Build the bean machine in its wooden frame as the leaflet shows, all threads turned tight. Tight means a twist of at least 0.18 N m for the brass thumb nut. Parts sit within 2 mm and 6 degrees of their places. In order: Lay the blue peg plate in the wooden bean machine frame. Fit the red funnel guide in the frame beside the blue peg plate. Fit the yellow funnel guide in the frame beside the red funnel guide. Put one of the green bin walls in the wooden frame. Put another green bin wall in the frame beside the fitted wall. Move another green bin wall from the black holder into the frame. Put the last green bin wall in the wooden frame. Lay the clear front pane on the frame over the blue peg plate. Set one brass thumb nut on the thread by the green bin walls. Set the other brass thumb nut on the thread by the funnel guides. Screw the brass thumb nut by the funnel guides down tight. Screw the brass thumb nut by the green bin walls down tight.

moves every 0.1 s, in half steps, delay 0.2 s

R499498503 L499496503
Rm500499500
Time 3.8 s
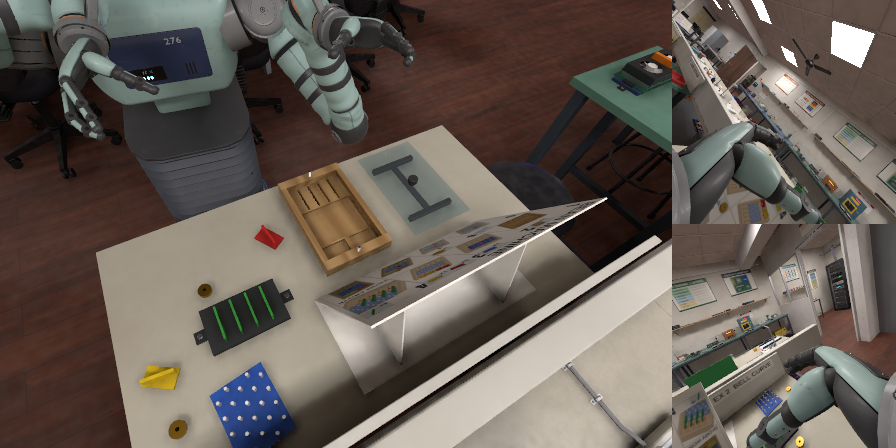C556 R431577350581541458454500411080t513490603i518589604m503590605e350551346 L515562362498489401400504501080t513510603i518411604m503411605e514637417

Ri498500500m500484499
Ri496500500m500463488
Ri496500500m501453468 L496496502
Ri497500500m502465463
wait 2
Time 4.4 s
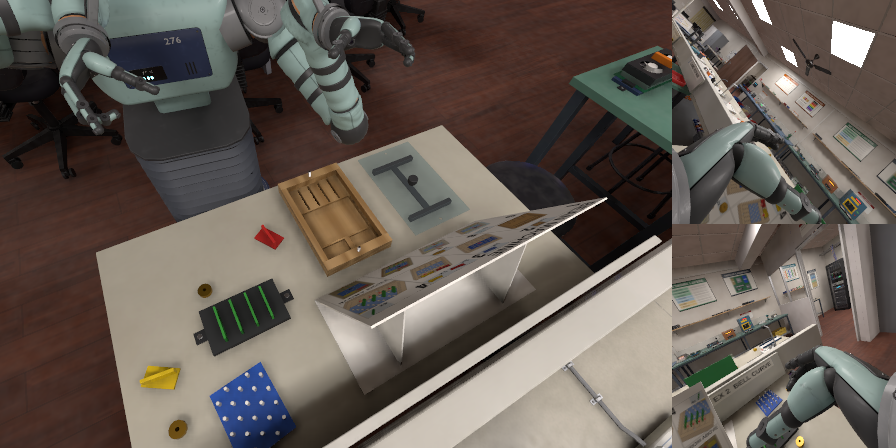C556 R431577350581541458454500411062t513490603i514589604m504541577e350551346 L515561362498489401400504501080t513510603i518411604m503411605e514637417

Rm500498494
Rm500500495
L492496497503502497500
L468496477511512486500
L428496444525528467500
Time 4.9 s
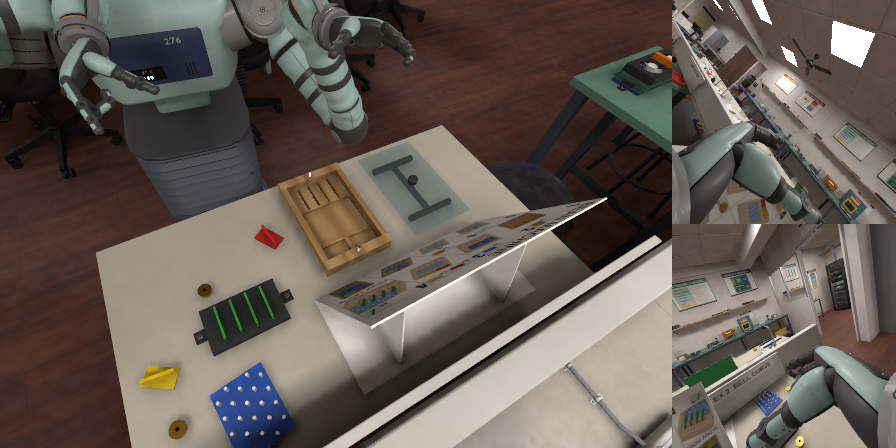C556 R431577350581541458454500411061t513489603i513589604m505537562e350551346 L514561362498490401400505502080t513510603i518411604m503411605e514637417

L386504419540544446500e526446480
R496496502 L355526408554556424500e533424477
L342556414563564409500e536408478
L357586431569570402500e536394482
L394608457572568405500e535386491
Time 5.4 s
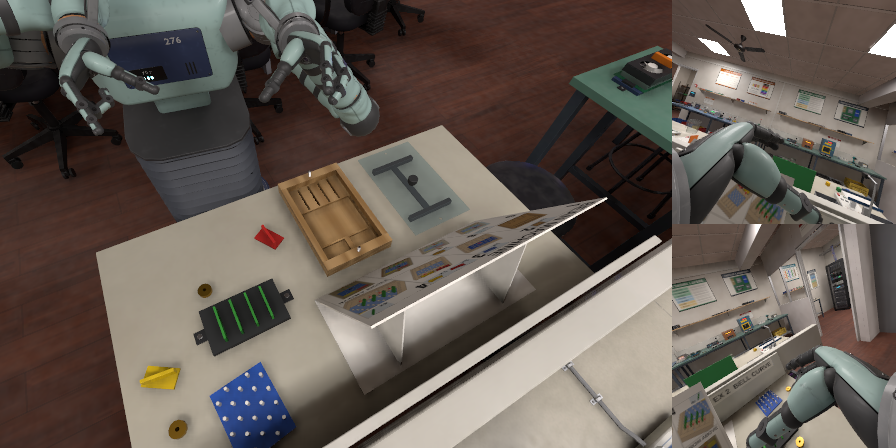C556 R431577350581541458454500411061t513489603i513589604m505537562e350551346 L482570340467543416427545552080t513510603i518411604m503410605e521620410

L443614479572564414500e531386502
L490602498567556427500e527392512
L524582511559546446500e519404518
L541558515549534463500e514418522
L544534516537524480500e510438522
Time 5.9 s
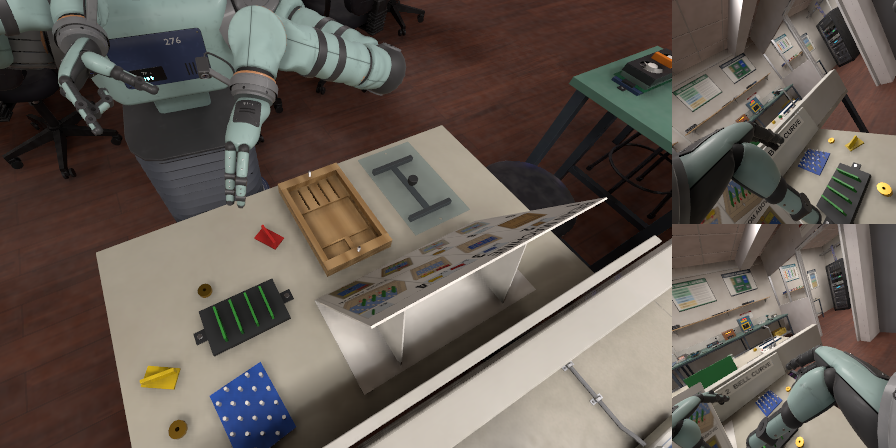C556 R431577350581541458454500411061t513489603i513589604m505537562e350551346 L472603336494599484504516599080t513510603i518411604m503410605e528591412

L534518513524516490500e508464518
R499498503 L518504507511508495500e504482509
L506498504
hold
L498496501
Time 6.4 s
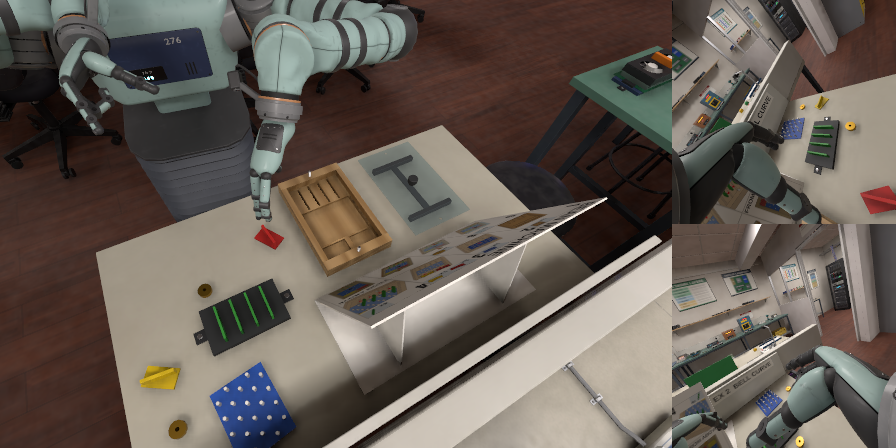C556 R431577350581541458454500411061t513489603i513589604m505537562e350551346 L479607339500600500514500599080t513510603i518411604m503410605e530581416

hold
B500502500
B502509500
B505522500
B507535500
B509546501
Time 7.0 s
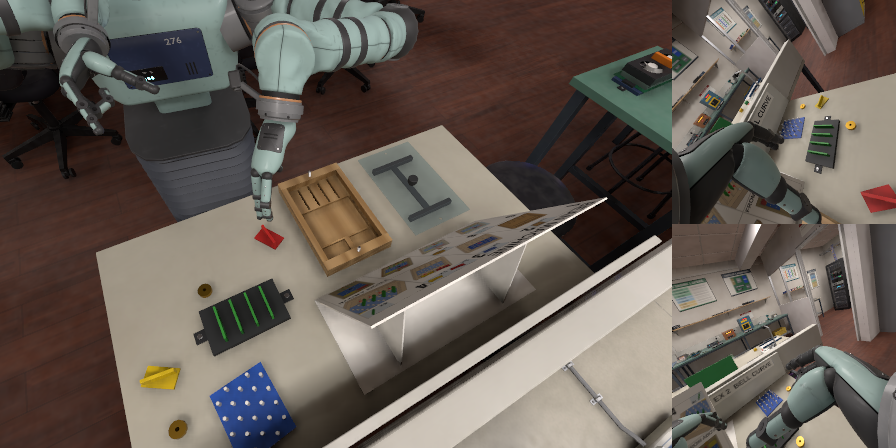C556 R434577350581540458454501411061t513489603i513589604m505537562e355551347 L481606339501600500514500599080t513510603i518411604m503410605e535581417

B511553501
B512557501
B512557501
B511554501
B510548501
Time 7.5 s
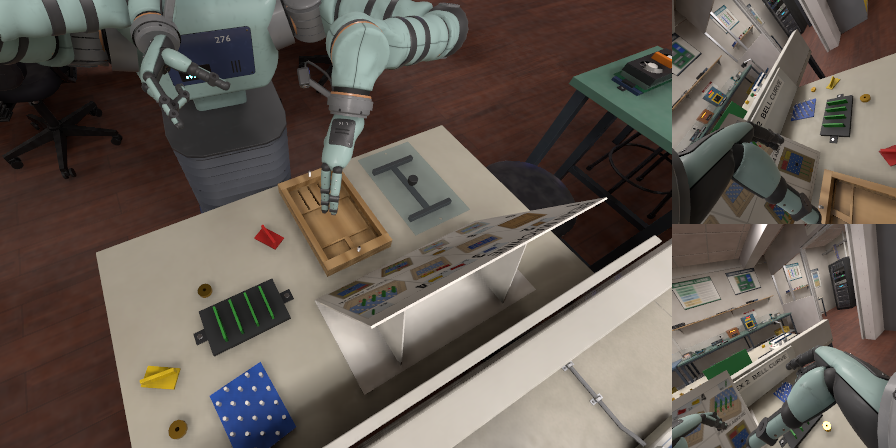C556 R466577355581541458454500411061t513489603i513589604m505537562e385551351 L514607345500600500514500599080t513510603i518411604m503410605e564581422

B508539501
B505528500
B503514500
hold
hold
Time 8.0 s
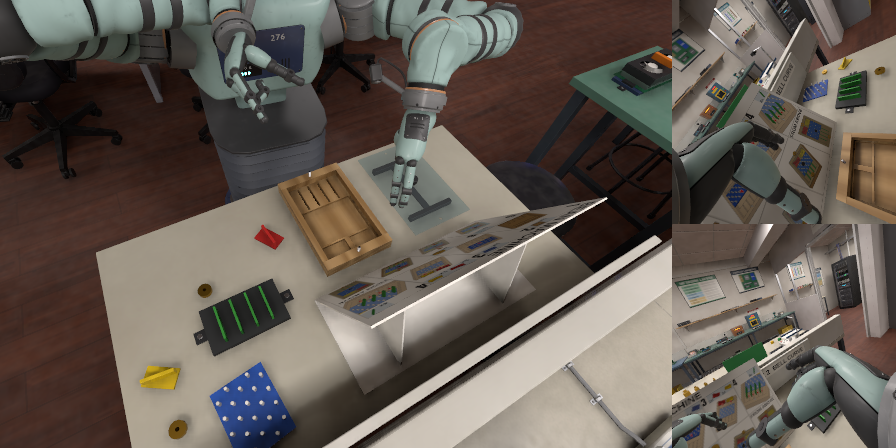C556 R486577359581541458454500411061t513489603i513589604m505537562e403551354 L533607348499600500514500599080t513510603i518411604m503410605e583581425

hold
hold
hold
hold
hold
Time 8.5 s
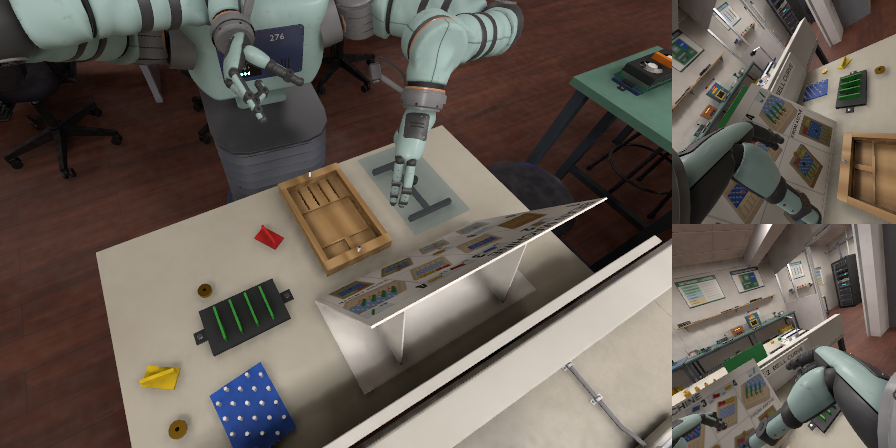C556 R484577358581541459454500411061t513489603i513589604m505537562e404551354 L532607348500600500514500599080t513510603i518411604m503410605e583581425

hold
hold
R503498497506504493500
R512502482519512479500
R523506464537522460500
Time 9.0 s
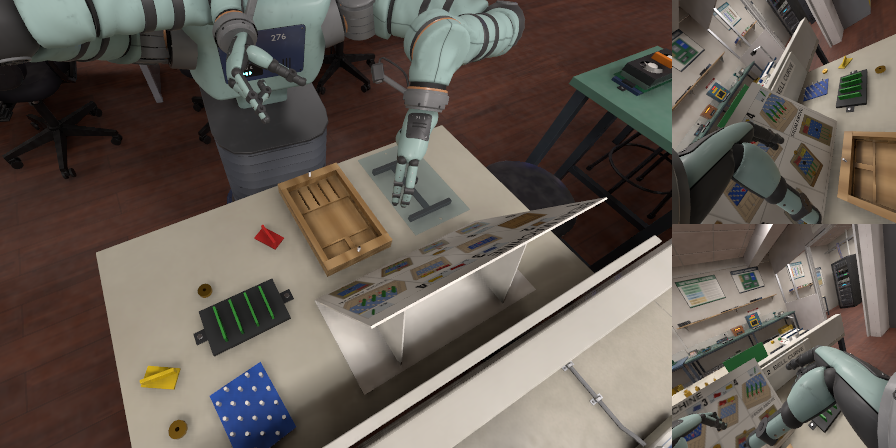C556 R484577358581541458454501411061t513489603i513589604m505537562e404551354 L532607348500600500514500599080t513510603i518411604m503410605e583581425

R532512443555534441500
R537522420569548422500
R537534399580564408500
R533548381586578397500e509566476
R526564364590592391500
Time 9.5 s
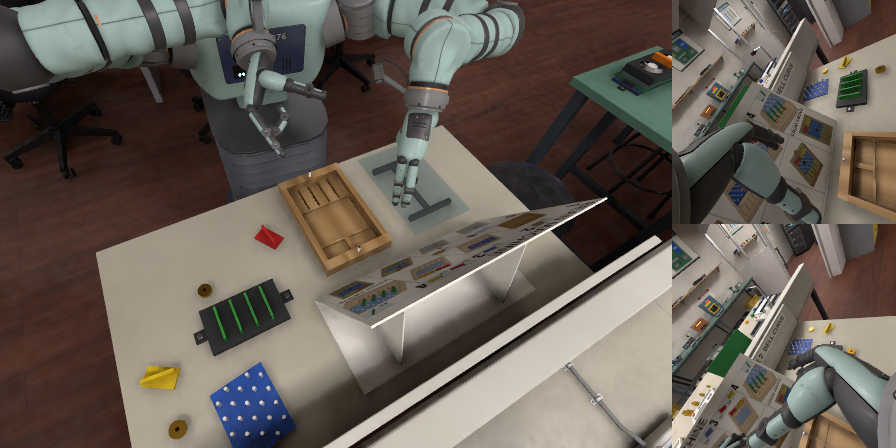C556 R494582338579518442451575456061t513489603i513589604m505537562e407563348 L532607348500600500514500599080t513510603i518411604m503410605e583581425

R512582353591604388500
R496602349589612389500e504594483
R477620351585616393500e500590489
R460630358576616399500e498590496
R445632373566610410500e498586501
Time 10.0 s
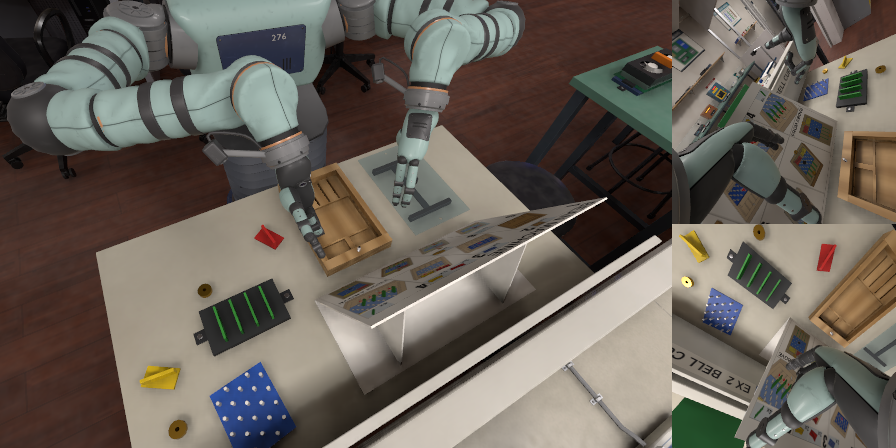C556 R495609296516536408552576539061t513489603i513589604m505537562e409585344 L532607348500600500514500599080t513510603i518411604m503410605e583581425

R431630392553600422500e497578503
R429620413544588435500e498570505
R433600435532572449500e499556507
R444576457523556462500
R461546476511536476500
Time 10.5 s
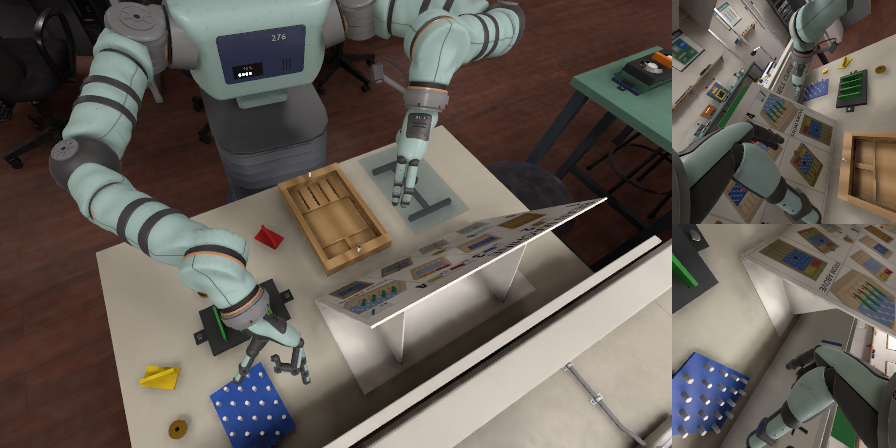C556 R478645269484580442598509485061t513489603i513589604m505537562e407604345 L532607348500600500514500599080t513510603i518411604m503410605e583581425

R481518491504516489500
hold
hold
R500498504
hold
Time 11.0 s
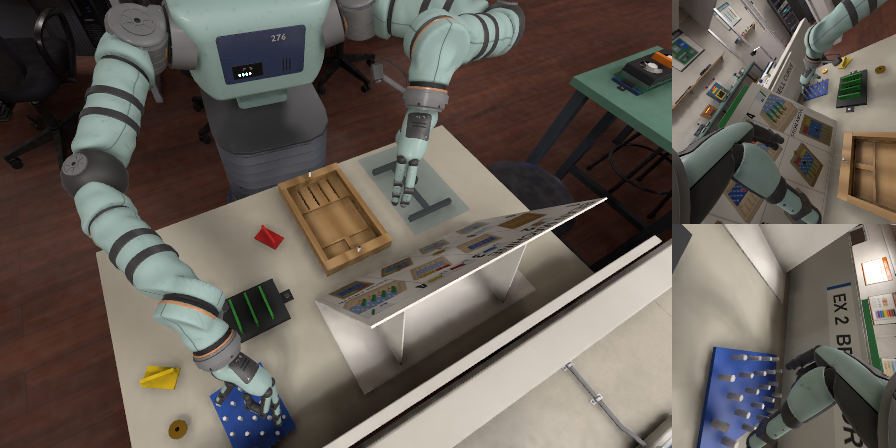C556 R473651265484585450595500469061t513489603i513589604m505537562e407608345 L532607348500600500514500599080t513510603i518411604m503410605e583581425

Rt500503501i500497501
R498494505t500505501i500496501
R499492507
Rt500504501i500494501
Rt500501500i500499500
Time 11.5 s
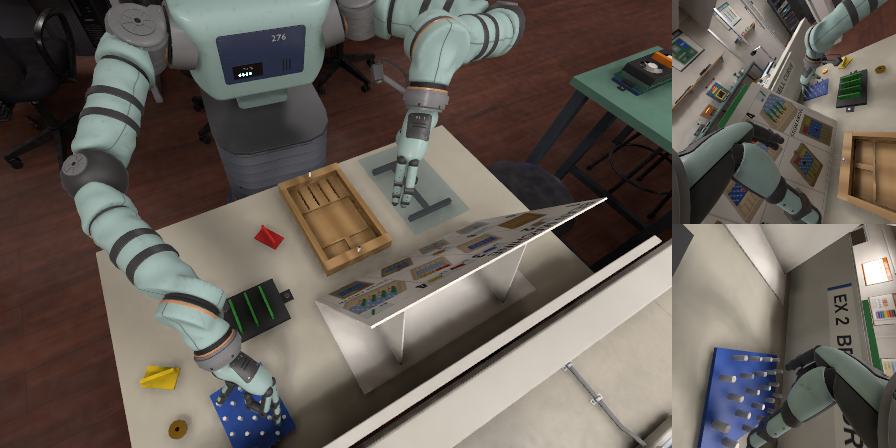C556 R473651266484585450595500469055t513493604i513585605m505537562e406608345 L532607348500600500514500599080t513510603i518411604m503410605e583581425

hold
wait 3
R498494505
R498492505
hold
hold
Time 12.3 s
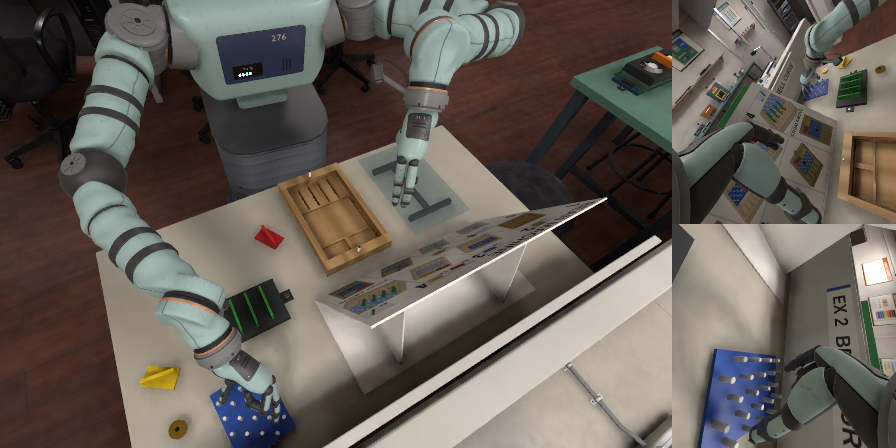C556 R473651266483585450595500469053t513495604i513584605m505537562e406608345 L532607348500600500514500599080t513510603i518411604m503410605e583581425

R498508505497500499500
R497518503
R497520503
R499518503
R499514503
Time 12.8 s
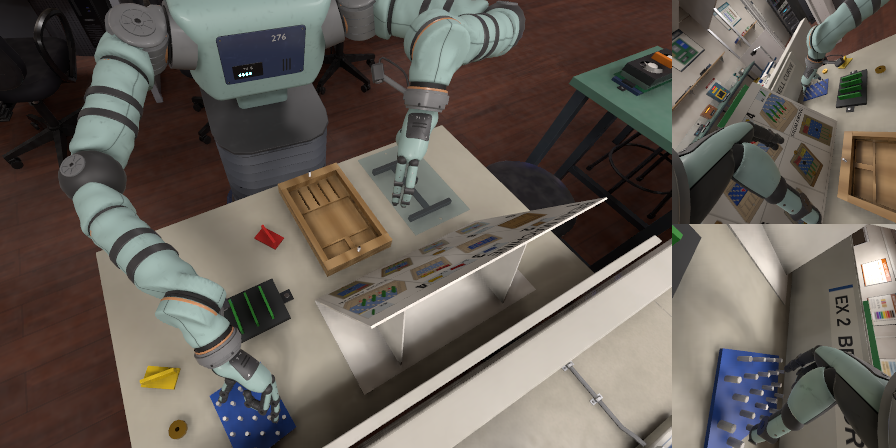C556 R473654266484584449595500469053t513495604i513584605m505537562e406610346 L532607348500600500514500599080t513510603i518411604m503410605e583581425

R500508504
R500504504
hold
hold
hold
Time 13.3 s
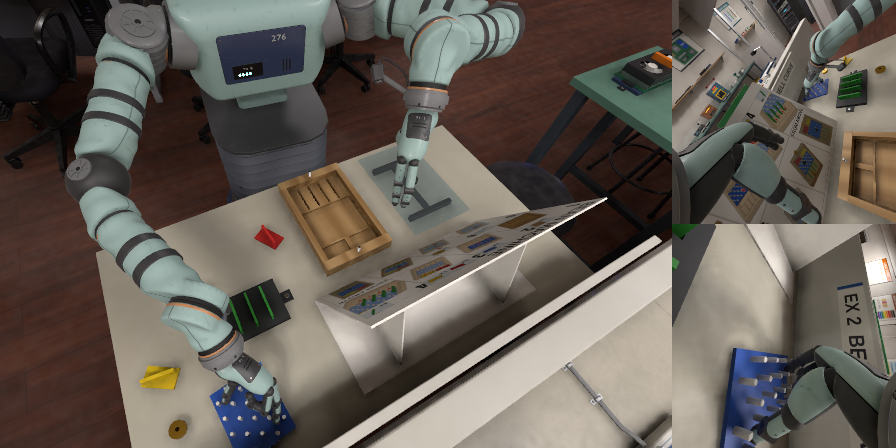C556 R473657266484584449595500469048t513498605i513580605m505537562e406611346 L532607348500600500514500599080t513510603i518411604m503410605e583581425

Rt500506500i500494500
hold
Rt500505500i500494500
Ri500497501
Rt500507501i500493501m500500499
Rt500512501i500488501m500500497
Rt500513501i500487501
Rt500514501i501486501m500500497
Rm500500497
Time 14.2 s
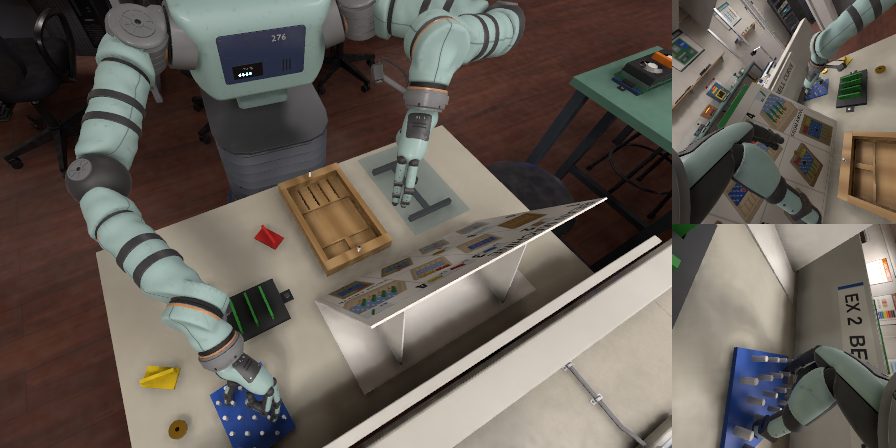C556 R473657266484584449595500469045t513500604i513578605m505537560e406611346 L532607348500600500514500599080t513510603i518411604m503410605e583581425

hold
Ri500486500m500500497
hold
R497494503
R497488503m500500498
R499480503
R500472504
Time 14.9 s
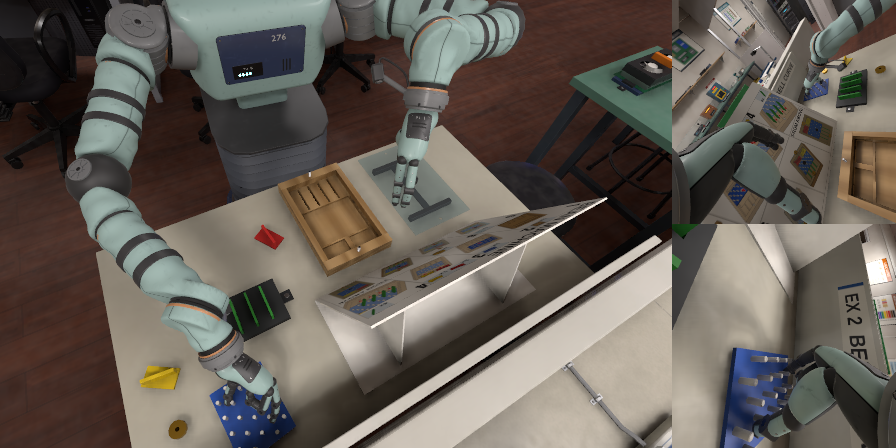C556 R473657266484584449595500469045t513500605i513577605m505537555e406611346 L532607348500600500514500599080t513510603i518411604m503410605e583581425

R500464504i501487501m500501499
R500450509500498500500
R500430520500496500500
R498426545500490500500
R498440575500478500500
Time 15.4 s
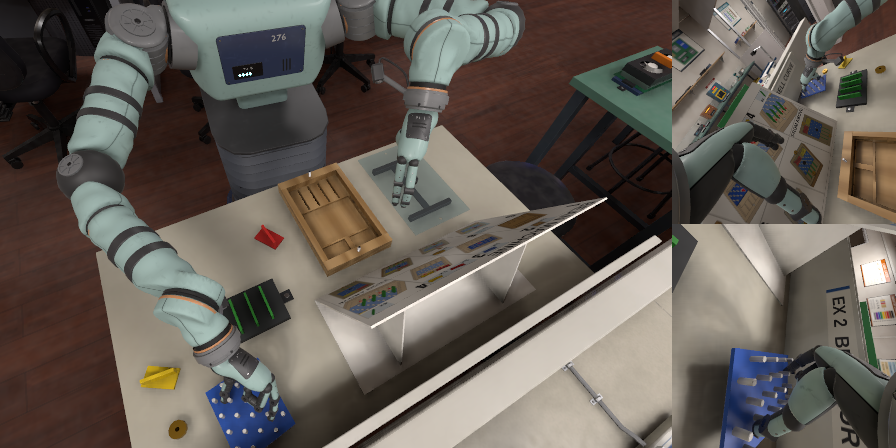C556 R473647267484584449596500470045t513500605i513578606m505538553e403606345 L532607348500600500514500599080t513510603i518411604m503410605e583581425

R499452594502472499500e438480507
R500460600502470499500e441480510
R501462602502470499500
R501462602503470501500
R500466600503468501500
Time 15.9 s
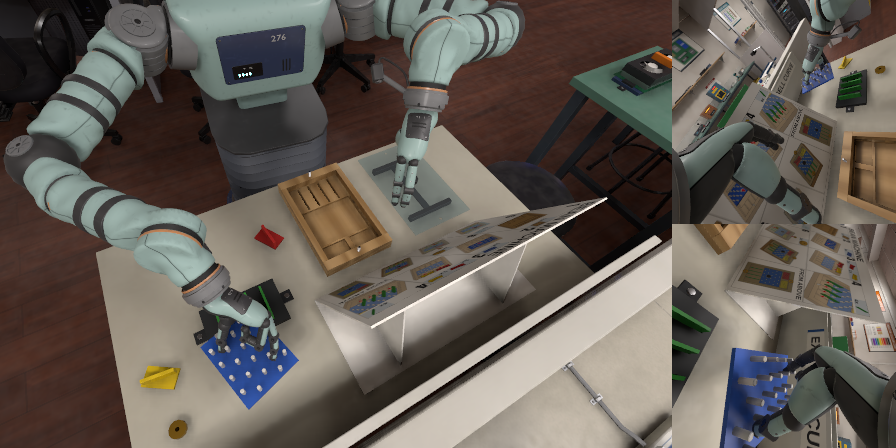C556 R473633289496584446600499492045t513500605i513578606m505538553e385600347 L532607348500600500514500599080t513510603i518411604m503410605e583581425

R503468601502468499500
R507470602502466499500
R512474602503464501500
R518482597503464501500
R524490590502464499500
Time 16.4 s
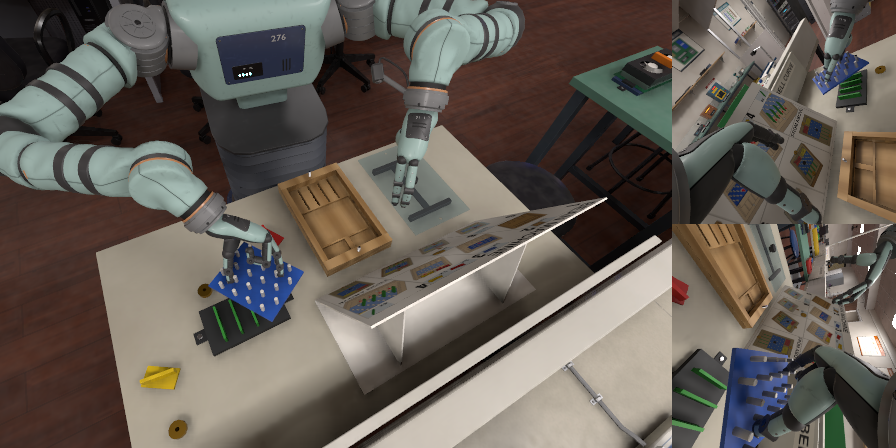C556 R474624319514584448597500526045t513500605i513578606m505538553e376595351 L532607348500600500514500599080t513510603i518411604m503410605e583581425

R530496583502462499500
R533504575502462499500
R538514568502464499500
R544522561504464498500
R549528553504464498500
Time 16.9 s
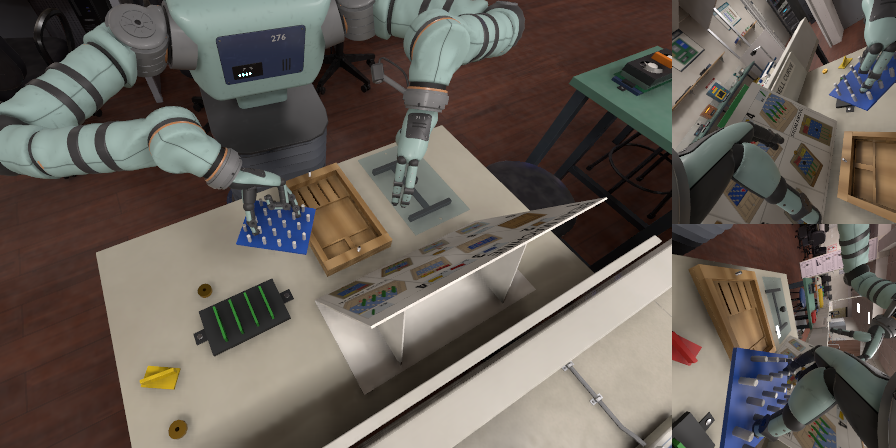C556 R483625341531585457582499557045t513500605i513578606m505538553e380598349 L532607348500600500514500599080t513510603i518411604m503410605e583581425

R553534547501464497500
R554536544501464497500
R554538544501464497500
R551540541501464497500
R546542535502466499500
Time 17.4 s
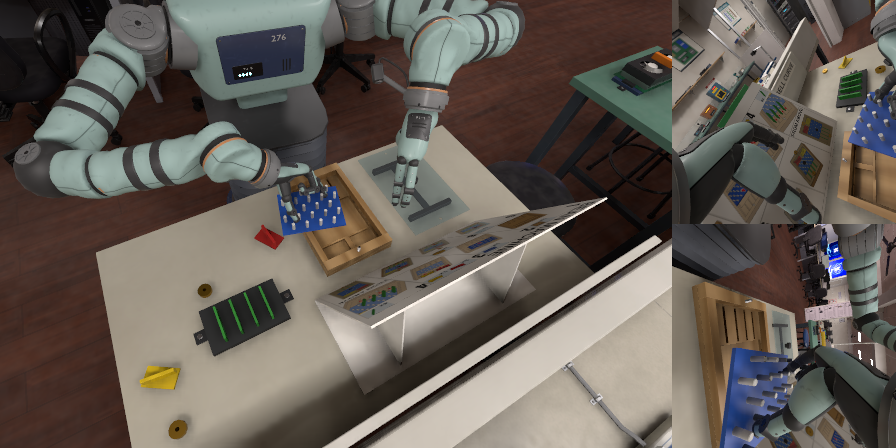C556 R497634354544585470560497580045t513500605i513578606m505538553e396609346 L532607348500600500514500599080t513510603i518411604m503410605e583581425

R533542527500476500500
R518536516499490498500
R506528508
R500518504500500500500
R499508503
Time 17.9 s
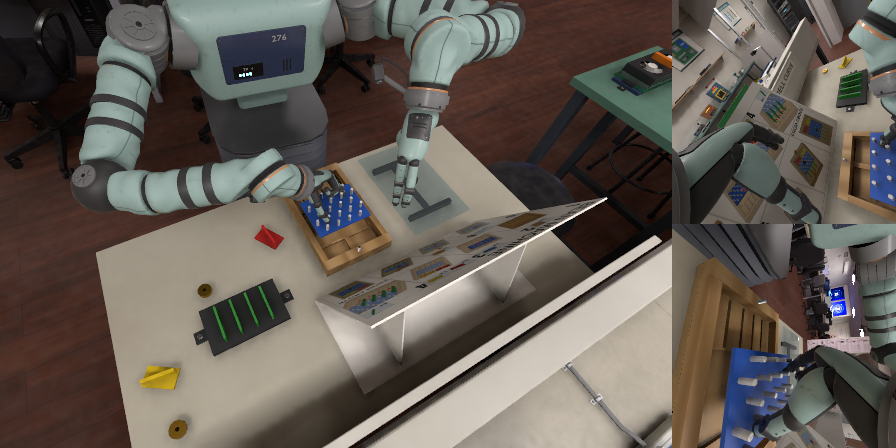C556 R507647361550585481541496591045t513500605i513578606m505538553e405617348 L532607348500600500514500599080t513510603i518411604m503410605e583581425

hold
R498498501
hold
hold
hold
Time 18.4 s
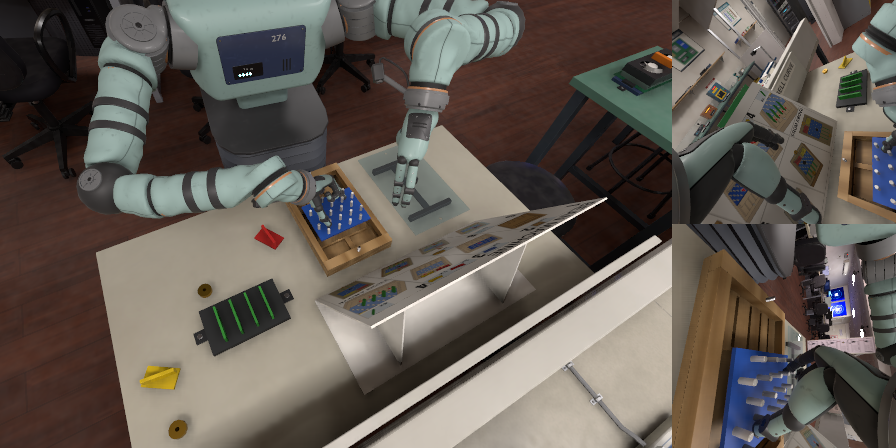C556 R507648361550585481541496591045t513500605i513578606m505538553e405618348 L532607348500600500514500599080t513510603i518411604m503410605e583581425

hold
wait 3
R498504501502502499500
R499512503
R500514504502500499500
R500512504
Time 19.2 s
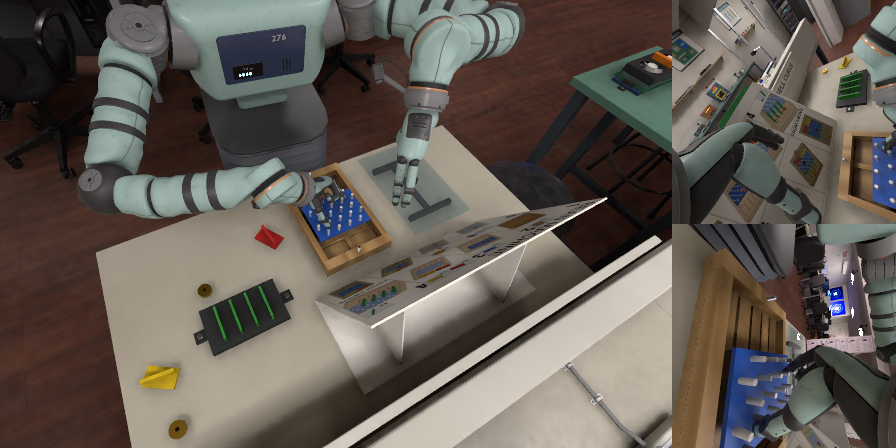C556 R507650361550585482542495591045t513500605i513578606m505538553e405620349 L532607348500600500514500599080t513510603i518411604m503410605e583581425

R500510504
R499508503
R498504501
R498500501
R497498499
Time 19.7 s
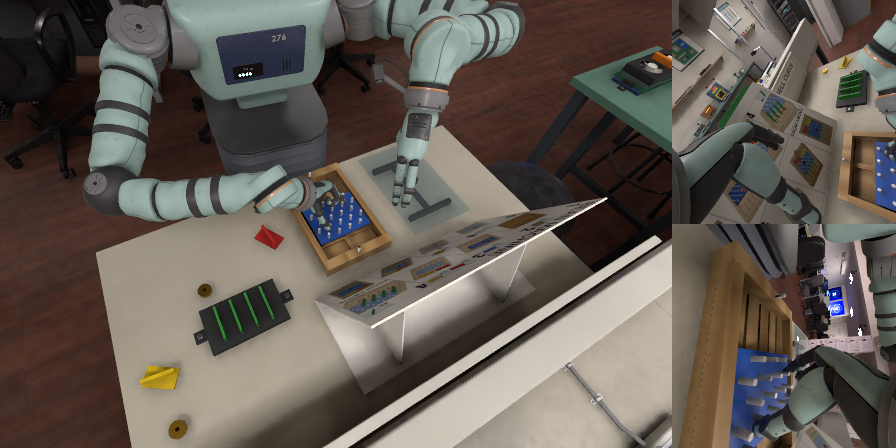C556 R507654362550585482542494591045t513500605i513578606m505538553e405622350 L532607348500600500514500599080t513510603i518411604m503410605e583581425

R497496497
R496498495
R496500495498500501500
R497502499496500502500
R498504501494500501500
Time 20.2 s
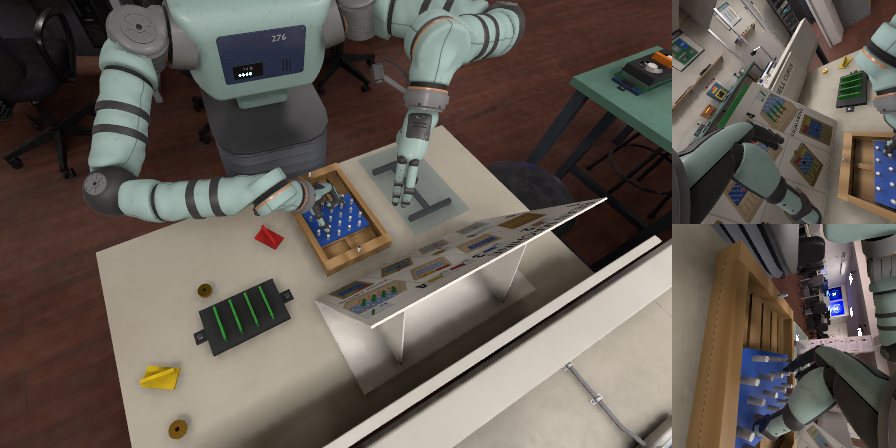C556 R506654361550585482542495591045t513501605i513579606m505538553e405622350 L532607348500600500514500599080t513510603i518411604m503410605e583581425

R499504503494500501500
R500504504494500501500
hold
hold
hold
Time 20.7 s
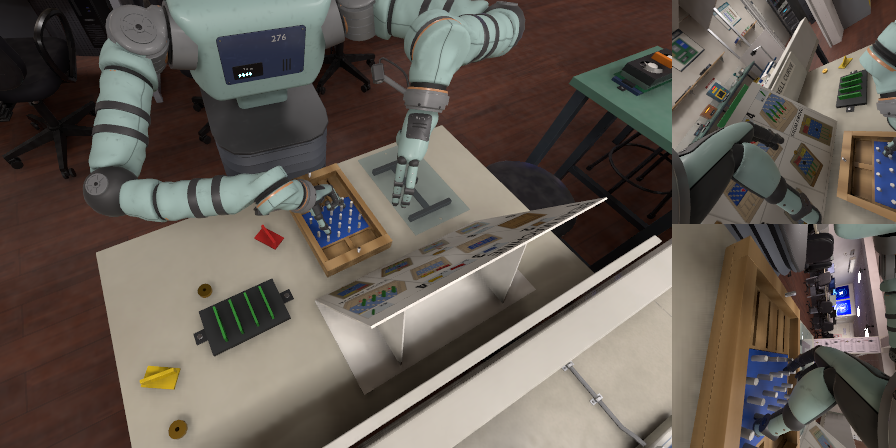C556 R507656361549584478542499591045t513501605i513579606m505538553e405622350 L532607348500600500514500599080t513510603i518411604m503410605e583581425

R498498501t500509500i500489500
Rt500503500i500496500
Rt500499500i500501500
Ri500502500
Rt500499501i500502501
Rt500498500i500502500
Rt500498500i500502500
Rm500500501
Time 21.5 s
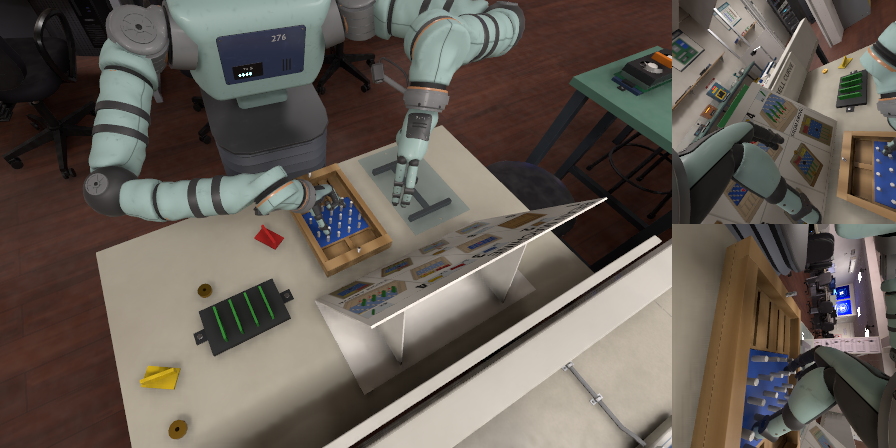C556 R507656361549584478542499591051t513497605i513583605m505538553e405622350 L532607348500600500514500599080t513510603i518411604m503410605e583581425

Rt500498500i500502500m500499504
Rm500498506
R499496503m500499506
Rm500500505
hold
R498494501m500500502
R498492501
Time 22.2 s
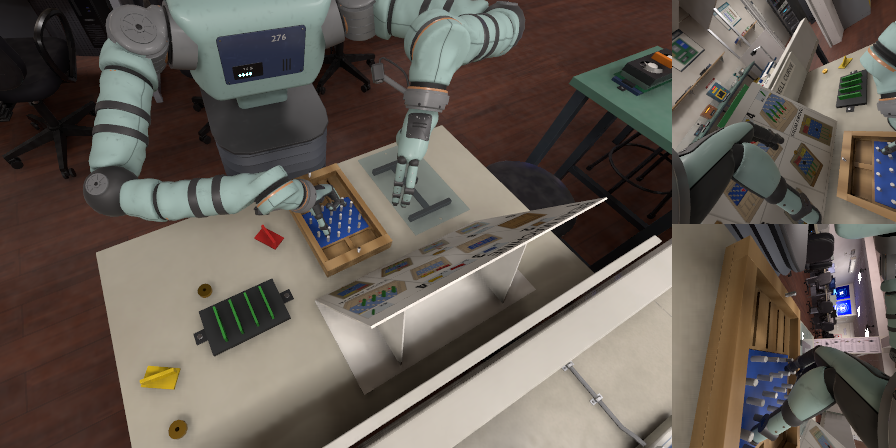C556 R507656361549584478542499591053t513495605i513584605m505536561e405622350 L532607348500600500514500599080t513510603i518411604m503410605e583581425

R499488503
R499484503
R498474501
R498462501
R499450503
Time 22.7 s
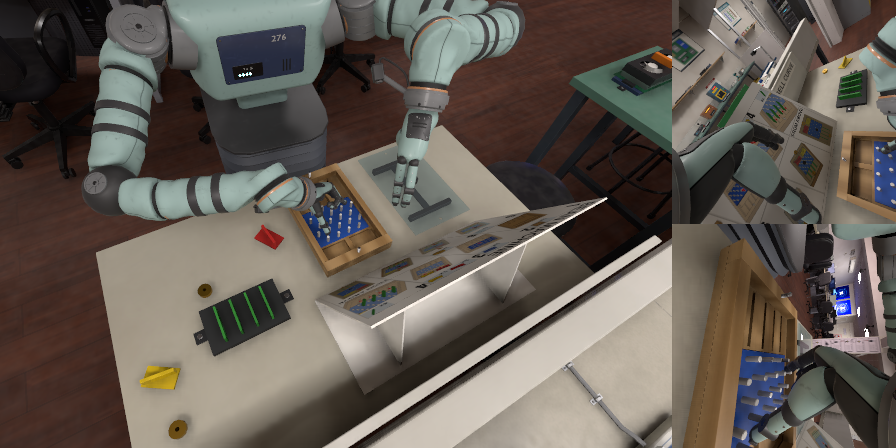C556 R507652361549584478542499591053t513495605i513584605m505536562e405620349 L532607348500600500514500599080t513510603i518411604m503410605e583581425

R499446503
R498464501
hold
hold
hold
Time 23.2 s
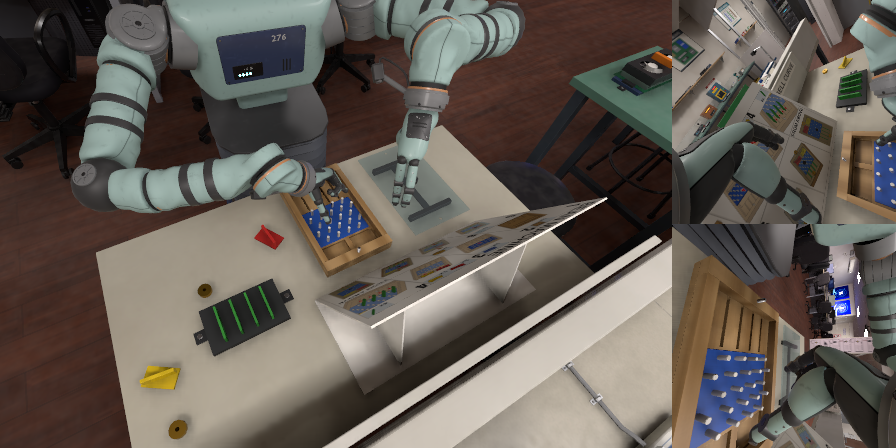C556 R507643361549584478542499591053t513495605i513584605m505536562e406614347 L532607348500600500514500599080t513510603i518411604m503410605e583581425

Rt500499500m500500501
Rt500498499i501502499m500501510
Rt500497499i503503499m499510528
Rt500496499i504505499m498535539
Ri504506499m499546532
Rm500539514
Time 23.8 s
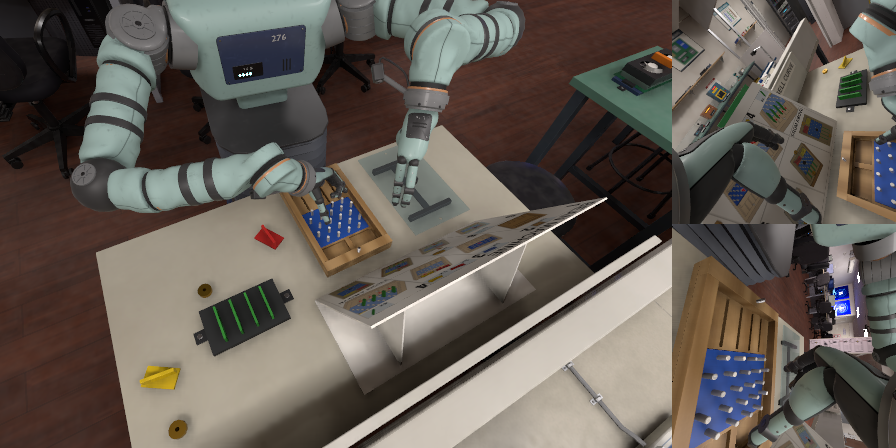C556 R507643361549584478542499591067t513491604i516586605m504555598e406614347 L532607348500600500514500599080t513510603i518411604m503410605e583581425

Rm500524502
Rm500512500
Rm500506500
R489496500501504502500t500505501i500491501m500491500 L503496501498500496500
R472492497502512504500t500510501i500485501m500489499 L512494497498500490500
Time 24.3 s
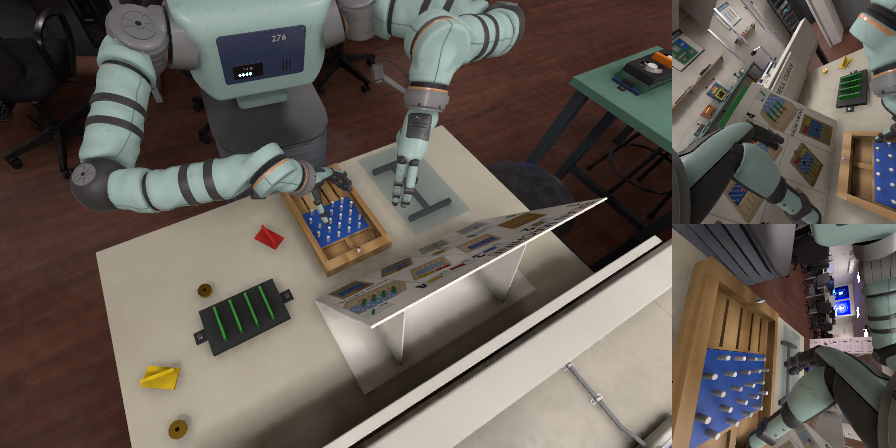C556 R507643361549584478542499591080t513490603i518589604m504589606e406614347 L532607348500600500514500599080t513510603i518411604m503410605e583581425

R454490494502518504500t500514501i500486501m500489500 L522494495498500481500
R439490490502524506500t500512500i500488500m500489500 L527492493498500475500
R431492486505528507500t500511500i500488500m500488500 L533492490496500471500
R428494485506530508500t500511500i500488500m500488500 L535496489494500472500
R426496486506528508500t500512500i500488500m500488500 L535498489494500472500
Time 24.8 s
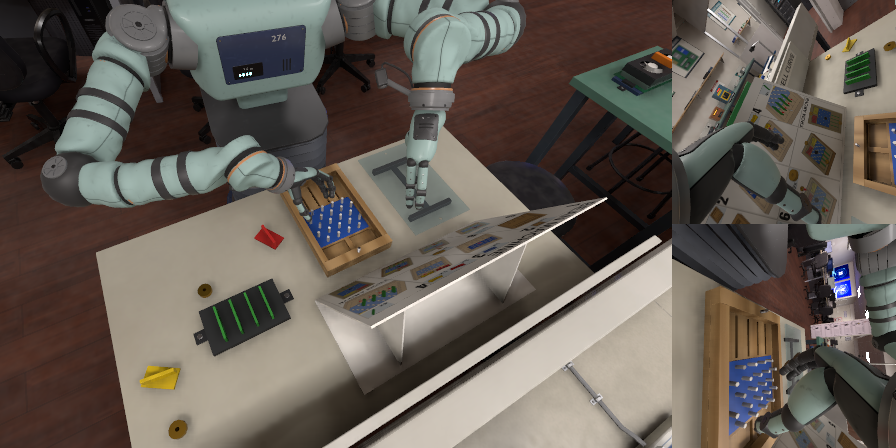C556 R491641357539587471561499579048t513507605i518567605m504569605e392610348 L541606345521598497514500599080t513510603i518411604m503410605e583579424

R422500486505528507500t500511500i500488500m500488500 L536498489496500471500
R424508485507528506500t500510500i500494500m500489500 L531500491495500474500
R433516487507528506500t500510500i500495500m500495500 L525502493497500477500
R453522492504520505500t500504500m500496500 L520500496497500484500
R474528496t500504500 L513498499498500490500
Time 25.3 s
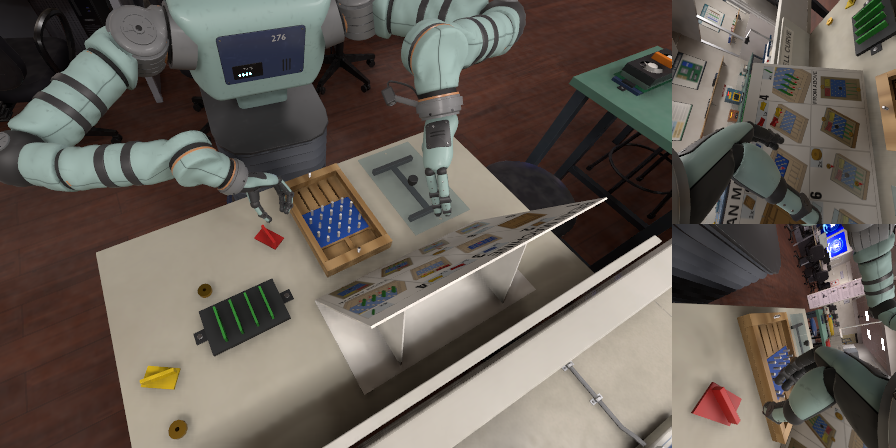C556 R471644353525591467580500560019t513523605i518554606m504555605e371605354 L550606342543590494514500599080t513510603i518411604m503410605e582579424

R488524498501502502500t500503499i500496499m500497499 L506500499499500494500
R496516500t500502500i500499500m500499500
R499508503t500501500
L500496504
Ri500501500
